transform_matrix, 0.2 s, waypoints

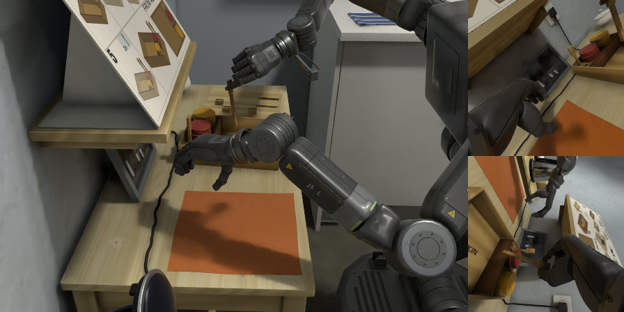R 587 -78 176, 81 -5 -59, 22 95 23, 8, tips 15 31 124, 15 61 126, 7 45 62, -10 43 56, -22 42 51. L 637 185 89, 30 -17 -94, -81 47 -34, 55, tips 15 -12 124, 21 -82 125, 4 -82 125, -12 -83 122, -27 -85 109. Base. Camera 542 985 641, 3 -85 -53, -100 -4 0
right matrix: -0.543 0.224 0.809 0.587 0.314 0.948 -0.052 -0.078 -0.779 0.226 -0.585 0.176; gripper: 0.008; thumb: 0.015 0.031 0.124; index: 0.015 0.061 0.126; middle: 0.007 0.045 0.062; ring: -0.010 0.043 0.056; little: -0.022 0.042 0.051
left matrix: -0.497 -0.815 0.298 0.637 -0.868 0.468 -0.169 0.185 -0.002 -0.342 -0.940 0.089; gripper: 0.055; thumb: 0.015 -0.012 0.124; index: 0.021 -0.082 0.125; middle: 0.004 -0.082 0.125; ring: -0.012 -0.083 0.122; little: -0.027 -0.085 0.109
base: 0.000 0.000 0.000

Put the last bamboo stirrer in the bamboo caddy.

right matrix: -0.502 0.111 0.858 0.603 0.170 0.985 -0.028 -0.043 -0.848 0.132 -0.513 0.180; gripper: 0.000; thumb: 0.016 0.040 0.122; index: 0.017 0.051 0.123; ring: -0.010 0.044 0.055; little: -0.021 0.041 0.051
left matrix: -0.498 -0.815 0.298 0.637 -0.867 0.468 -0.170 0.185 -0.001 -0.343 -0.939 0.089; index: 0.021 -0.083 0.125; ring: -0.012 -0.082 0.122
